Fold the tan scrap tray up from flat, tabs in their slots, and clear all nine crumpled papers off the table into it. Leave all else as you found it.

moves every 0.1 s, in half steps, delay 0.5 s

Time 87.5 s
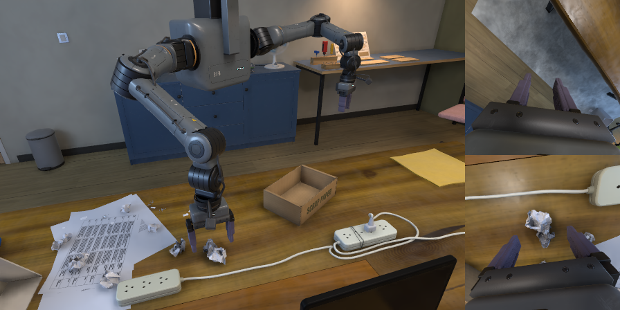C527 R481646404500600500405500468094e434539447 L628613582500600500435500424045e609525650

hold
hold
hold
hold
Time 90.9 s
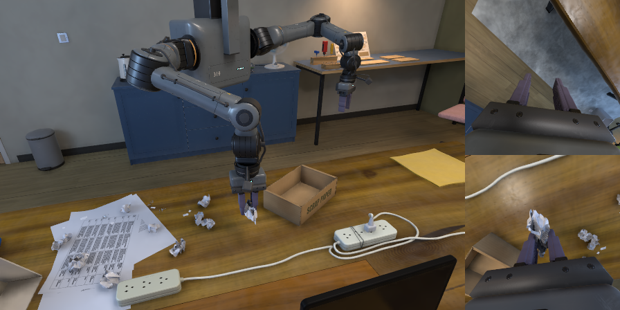C527 R509633425500600500401500487024e445533447 L628613582500600500435500424045e609525650

R578498559501516499500e575490524 Le500498500
R575500559500516500500e575494527
R578498557500516500500e573498531
R575502559500516500500 Le500502500
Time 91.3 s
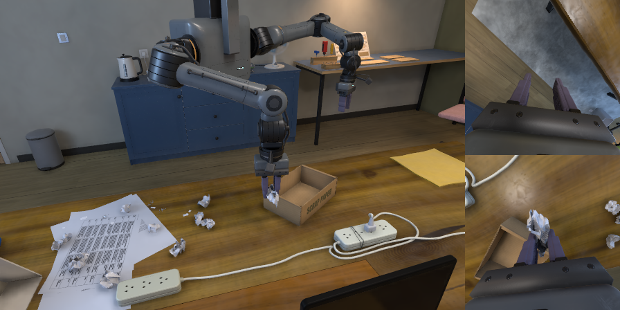C527 R527629438500600500400500499024e459533448 L628613582500600500435500424045e609525650

R576498561500516500500
R568512552500514500500e569502540
R553540538500508500500
R536558525499504499500
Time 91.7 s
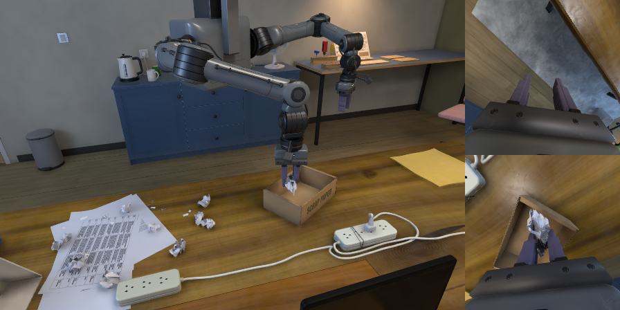C527 R543628451500600500401500511024e475532453 L628613582500600500435500424045e609525650

R521574514
R514574506
R512572505
R510554502
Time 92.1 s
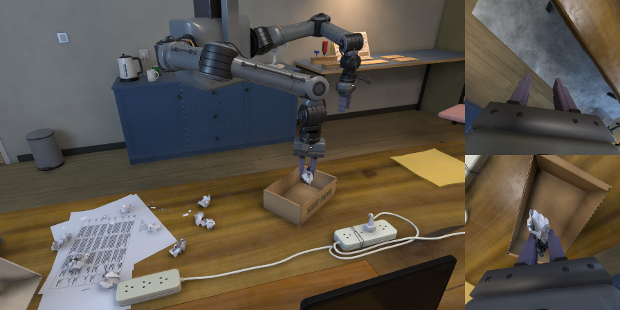C527 R559630464500600500403500523024e492533462 L628613582500600500435500424045e609525650

R504524502
hold
hold
R500500500
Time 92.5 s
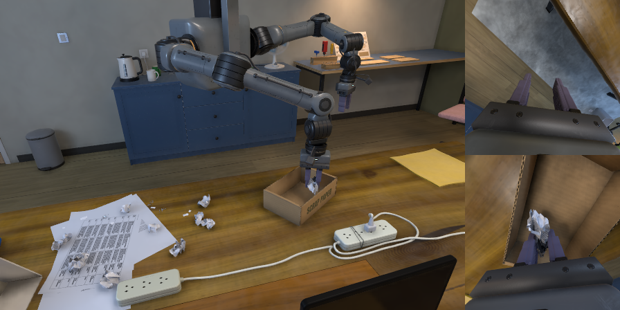C527 R565644468500600500403500525024e499542468 L628613582500600500435500424045e609525650

R501500501500500500536
hold
R500498500
hold
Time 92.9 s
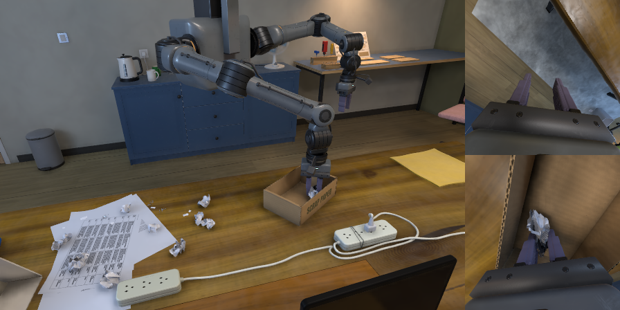C527 R567651468500600500403500525024e501547471 L628613582500600500435500424045e609525650

hold
hold
hold
hold
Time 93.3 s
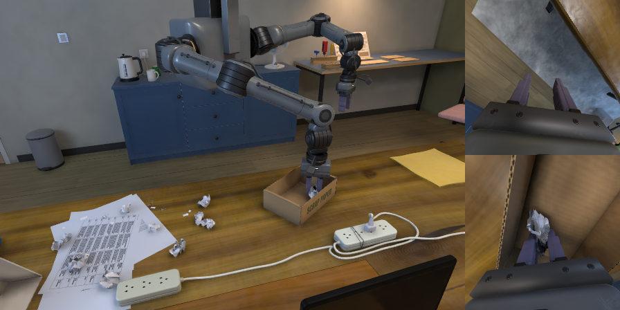C527 R567651468500600500403500525024e501547471 L628613582500600500435500424045e609525650

R500496500
R500488500
R496470498
R490444495
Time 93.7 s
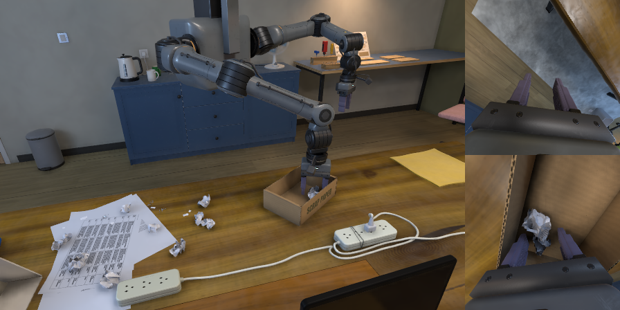C527 R567651468500600500403500525060e501547471 L628613582500600500435500424045e609525650

R484422491
R477412489
R458426486501492501500
R430458479501482501500
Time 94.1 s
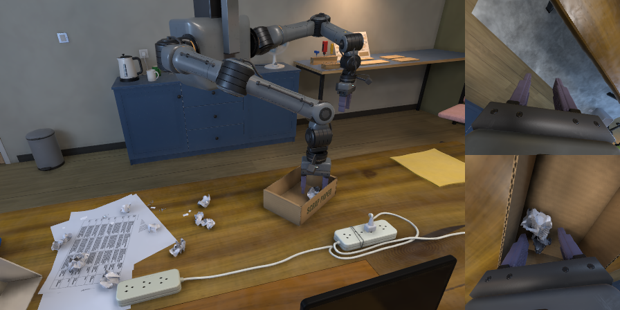C527 R567649468500600500403500525060e501546470 L628613582500600500435500424045e609525650

R409484474501474501500
R401496471501472501500
R402500472500472500500
R402500472500472500500
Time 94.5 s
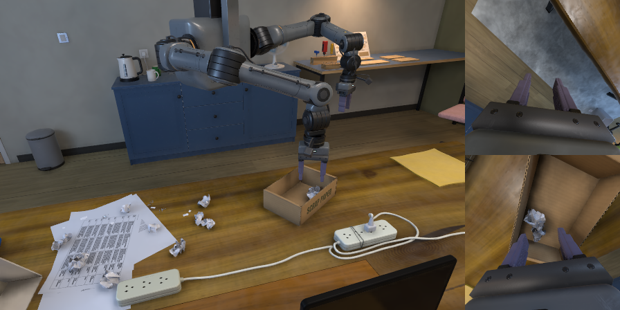C527 R562632466501600499403501524060e495537465 L628613582500600500435500424045e609525650

R402500472501472501500e409484474
R401500471501472501500e410484481
R402502472500472500500e406490485
R402506472500472500500e408496491
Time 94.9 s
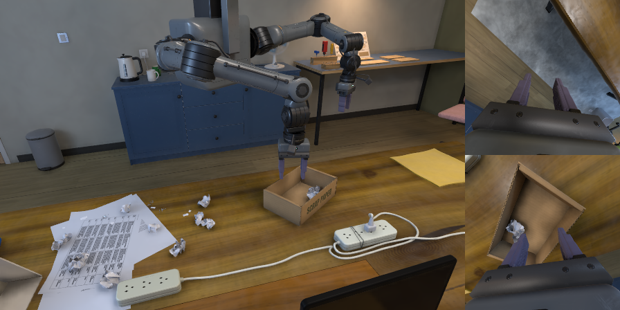C527 R543629460500600500400500505060e478531454 L628613582500600500435500424045e609525650

R404510471501472501500e407500495
R404518471501474501500e412504501
R405524472500474500500e415510507
R407526474500474500500e410528511
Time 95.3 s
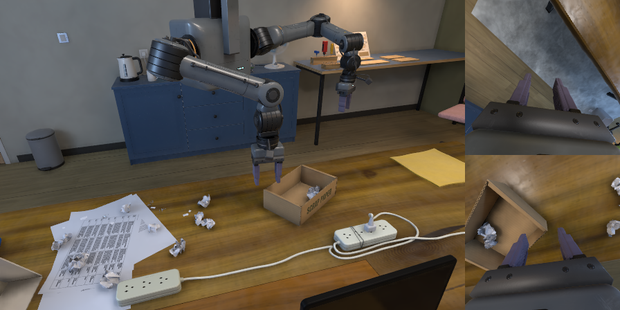C527 R521629454500600500401500483060e458528448 L628613582500600500435500424045e609525650

R407528474500474500500
R407530471500476500500
R415534474499478501500e427530520
R426540478499480501500
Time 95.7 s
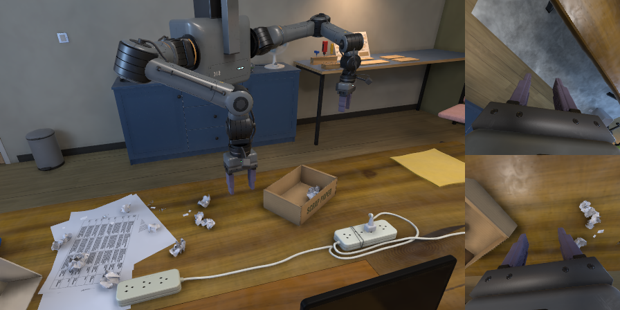C527 R500632448500600500407500463060e437528447 L628613582500600500435500424045e609525650

R448534485500486500500
R478516493500494500500
hold
hold
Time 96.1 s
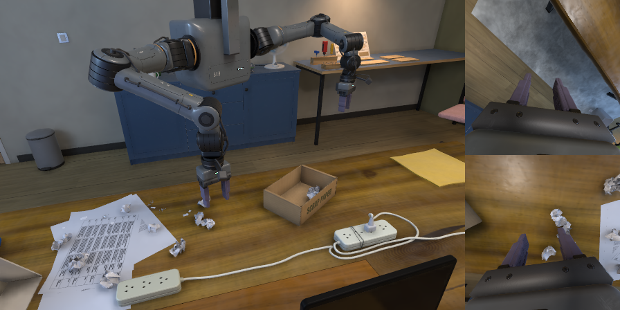C527 R480638442500600500416501446060e418533450 L628613582500600500435500424045e609525650

hold
R497520497500500500526
R497540494
R497546497
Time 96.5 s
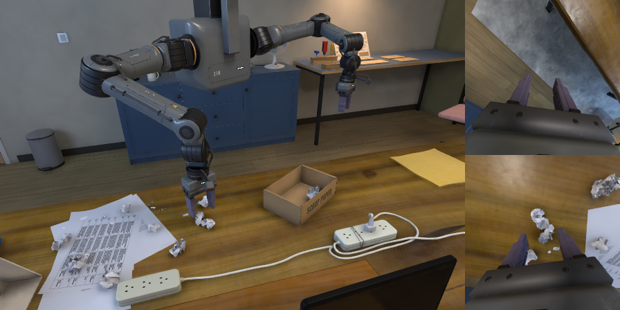C527 R471643439500600500421500439060e409537453 L628613582500600500435500424045e609525650

R497542497
R497526497
hold
hold
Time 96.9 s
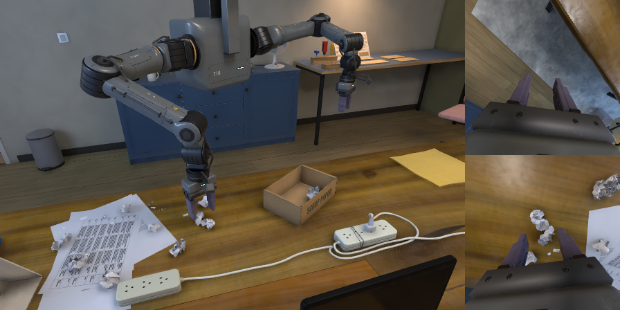C527 R470647439500600500421500439060e409538453 L628613582500600500435500424045e609525650

hold
hold
hold
R500500500500500500460
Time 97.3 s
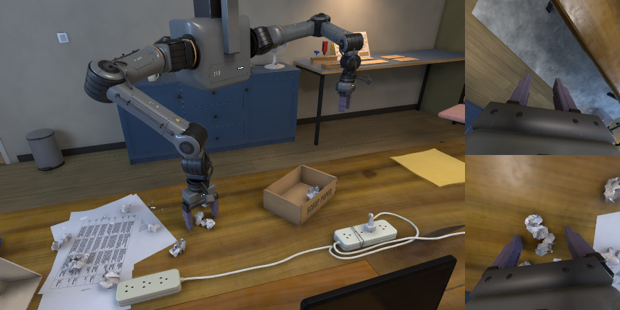C527 R470654438500600500421500439086e412540452 L628613582500600500435500424045e609525650

R500500500500500500460
R500500500500500500460
hold
R500500500500500500460
R500500500500500500460
R500500500500500500460
R500500500500500500460
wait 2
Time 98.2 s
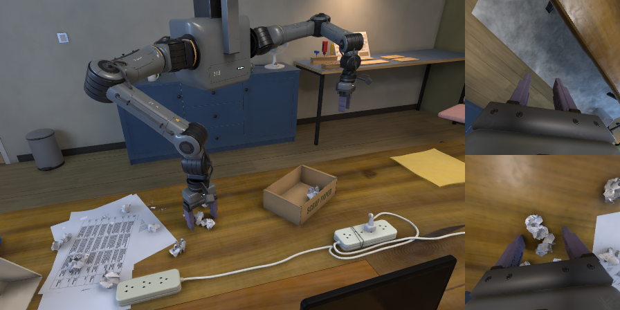C527 R470654438500600500421500439069e412540452 L628613582500600500435500424045e609525650

R500494500
R500484500
R503464500
R504440502
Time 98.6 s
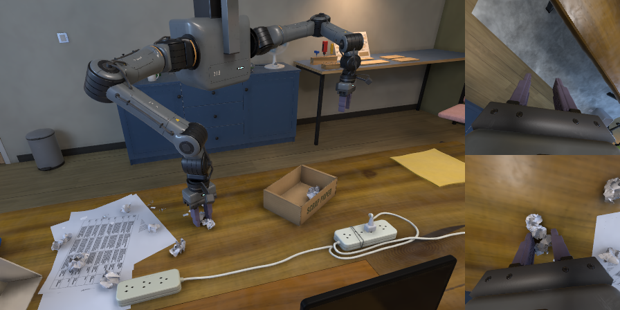C527 R470653438500600500421500439034e412540452 L628613582500600500435500424045e609525650

R528434504500504500500
R563446508500510500500
R591460512500512500500
R601468514500512500500
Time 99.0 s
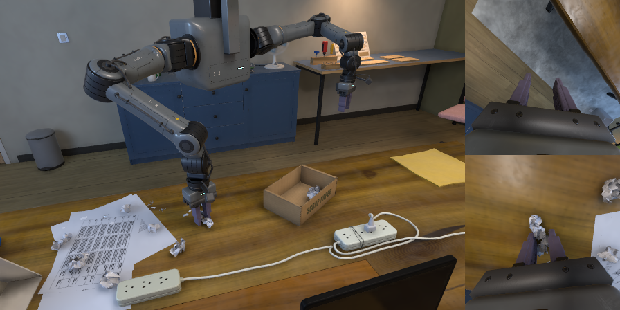C527 R470653438500600500421500439026e411540452 L628613582500600500435500424045e609525650

R600474515501514501500
R600476515500514500500
R600476515500514500500e593490489
R601478517500514500500e594484494
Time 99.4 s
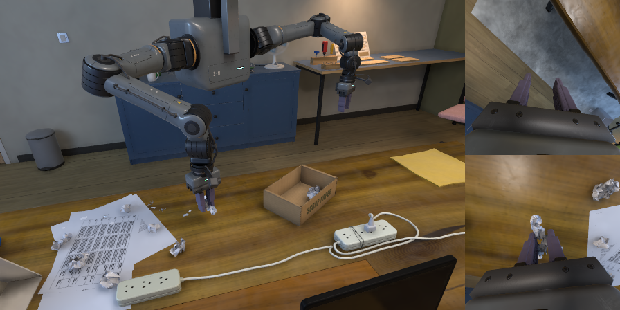C527 R476639439500600500418500442023e413536452 L627613582500600500435500424045e609525650

R601482517500514500500
R597488518500514500500
R594494521500512500500
R594498523499512499500e591488518
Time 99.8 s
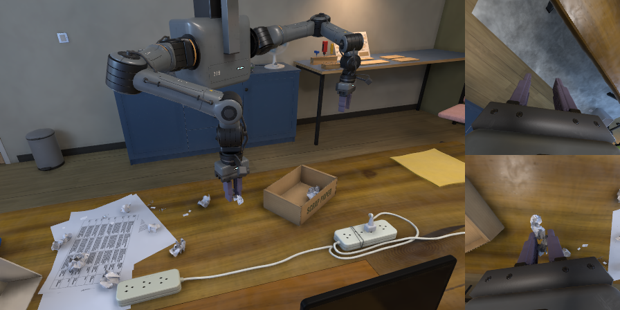C527 R499633442500600500413500451023e432535447 L628613582500600500435500424045e609525650

R594498523499512499500e591486523
R592498522499512499500e588498529
R581514518500512500500e578514527
R558538510500508500500e561528523
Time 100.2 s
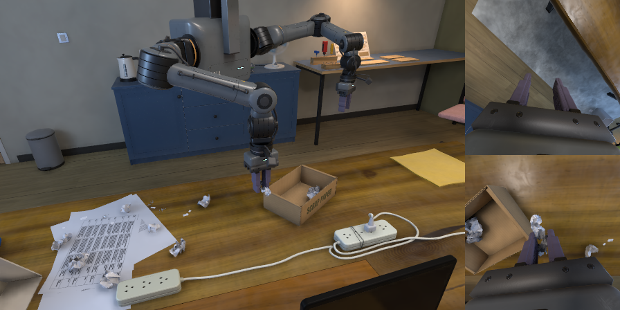C527 R520629446500600500408500461023e453533447 L628613582500600500435500424045e609525650

R531560499e540534518
R508574490499502499500
R495574486
R494574487
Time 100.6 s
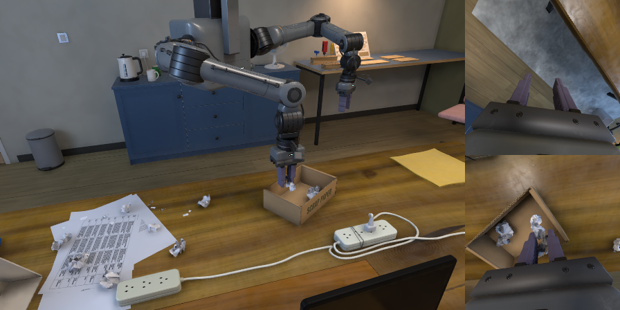C527 R541629451500600500405500469023e473532452 L628613582500600500435500424045e609525650

R495554491e504540504
R497524494500500500500e500520503
Re497506500
hold
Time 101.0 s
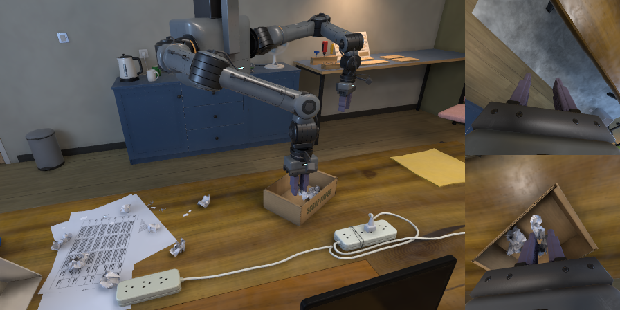C527 R549640452500600500404500473023e483539457 L628613582500600500435500424045e609525650

hold
R500498503500500500540
R500496500500500500540
R500490500500500500540
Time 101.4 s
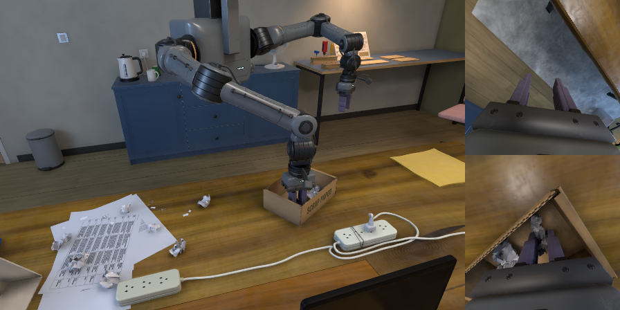C527 R548652450500600500404500473023e484547458 L628613582500600500435500424045e609525650

R500480500500500500540
R503456506500500500531
R504430513
R498412518501502501500
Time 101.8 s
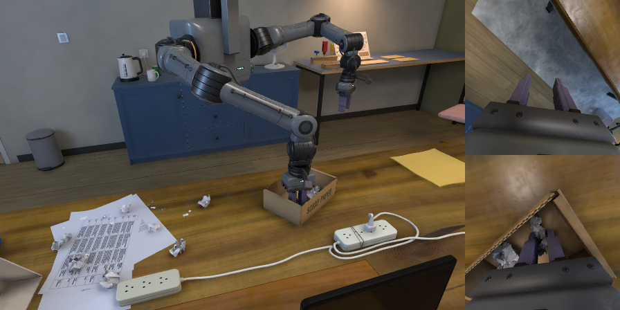C527 R548651450500600500404500473023e484547458 L628613582500600500435500424045e609525650

R483410518501506501500e474440486
R445442514500516500500e443446476
R409478512500524500500e415472469
R389498511501528501500e402492469
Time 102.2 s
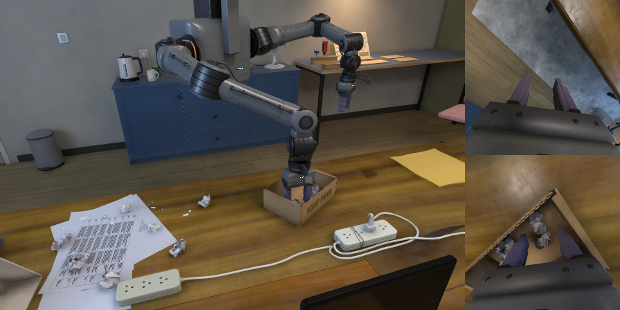C527 R548646450500600500404500473063e483544457 L628613582500600500435500424045e609525650

R390500510501528501500
R393502507500526500500
R395502509500526500500
R392508511501528501500
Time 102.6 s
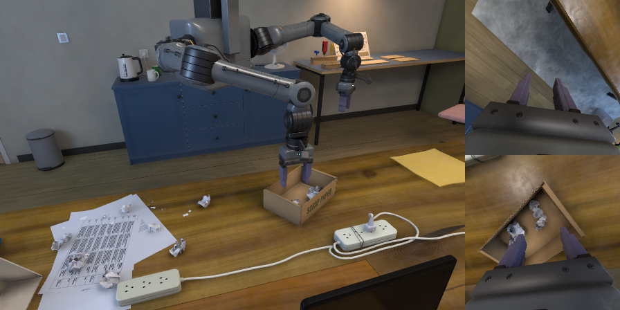C527 R544629454501600499402501479069e475532453 L628613582500600500435500424045e609525650

R393514513501528501500
R396522516501528501500
R397526517500528500500
R396530519500526500500e400514520
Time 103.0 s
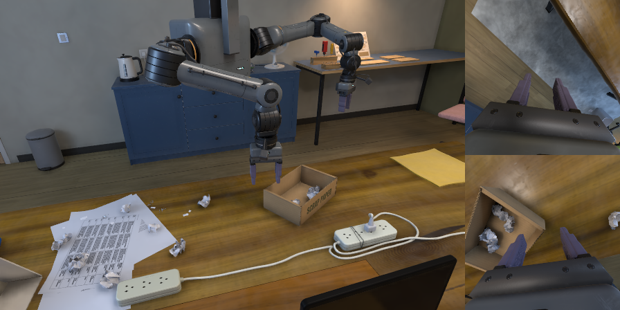C527 R520629456500600499400500500069e453532447 L628613582500600500435500424045e609525650

R398530519501526501500
R410530516501524501500
R426530513500520500500
R456518508500512500500
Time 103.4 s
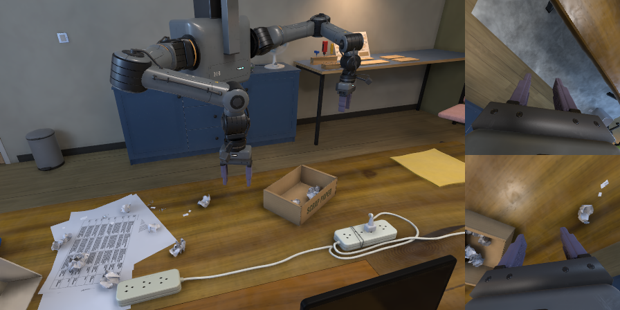C527 R496632458500600500402500521069e430535447 L628613582500600500435500424045e609525650

R486506502
R501500499
hold
R500504500500500500518
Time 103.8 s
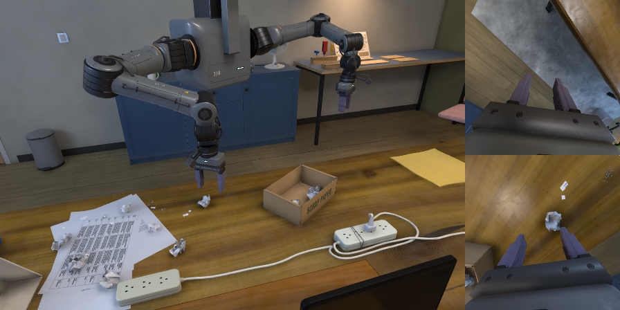C527 R477637462500600500408500538069e409538453 L628613582500600500435500424045e609525650

R500526500
R500548500
R500558500
R500554500
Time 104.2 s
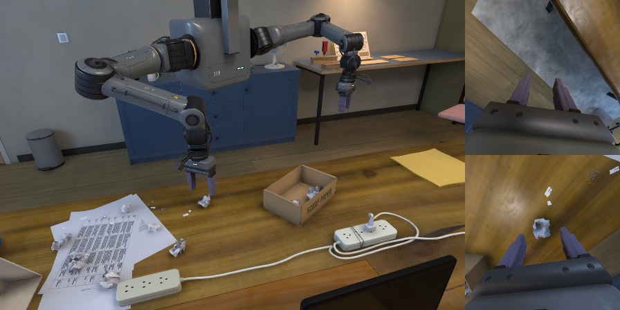C527 R469641463500600500411500545069e403539456 L628613582500600500435500424045e609525650

R500532500
R500510500
hold
hold
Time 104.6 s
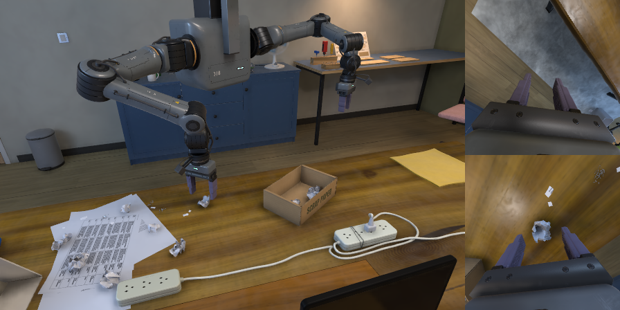C527 R469646463500600500411500545082e405541455 L628613582500600500435500424045e609525650

R500500500500500500460
R501500499500500500460
R500500500500500500460
hold
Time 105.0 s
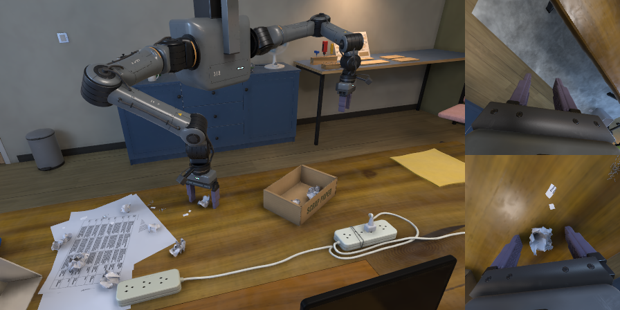C527 R469654463500600500411500545087e408544454 L628613582500600500435500424045e609525650

R500500500500500500460
R500500500500500500460
R500500500500500500460
R500500500500500500460
R500502500500500500465
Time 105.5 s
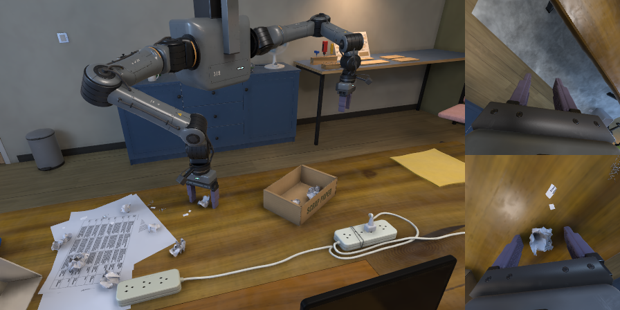C527 R469654463500600500411500545076e408544454 L628613582500600500435500424045e609525650

hold
R500494500
R500484500
R503464500500498500500
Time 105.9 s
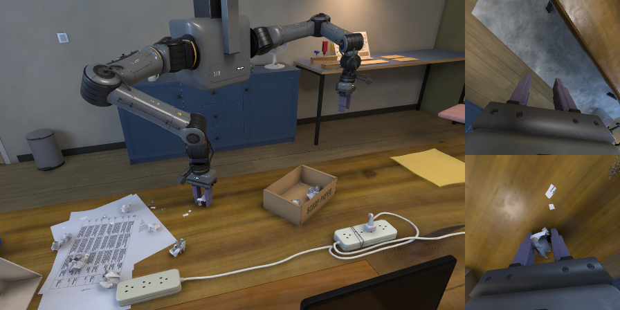C527 R469653463500600500411500545034e408543454 L628613582500600500435500424045e609525650

R508438500500496500500
R531432504500488500500
R563448510500474500500
R588466515500464500500e588482464
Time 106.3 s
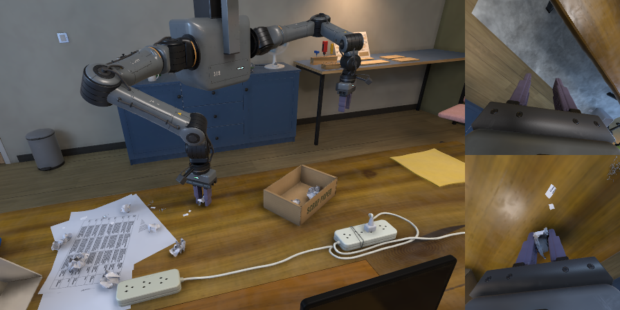C527 R469653463500600500411500545026e408543454 L628613582500600500435500424045e609525650

R595476516501462501500
R593478516501462501500
R591480515500464500500
R591480515499464499500
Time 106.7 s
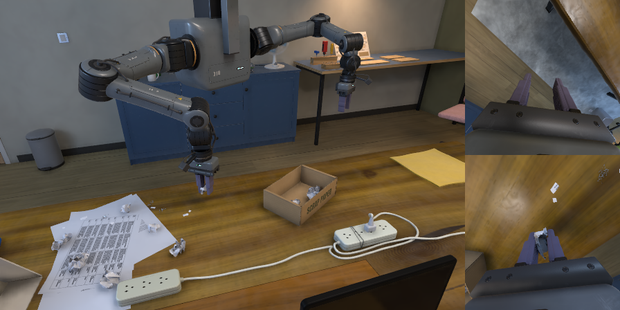C527 R473640464500600500408500538023e407540454 L627613582500600500435500424045e609525650

R593480516501462499500
R593480516501462499500
R591482515499462499500e593480508
R591486512499462499500
